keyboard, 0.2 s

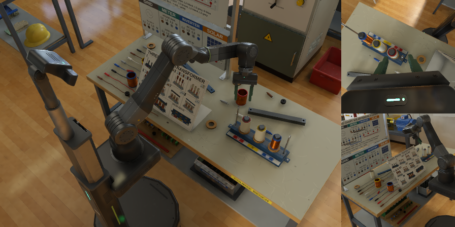R 283 1204 1071, -7 85 -52, -99 0 14, 56. Base. Camera 1437, -4 77 63, 100 5 0

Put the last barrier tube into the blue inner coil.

> a28 f5 w37 q7
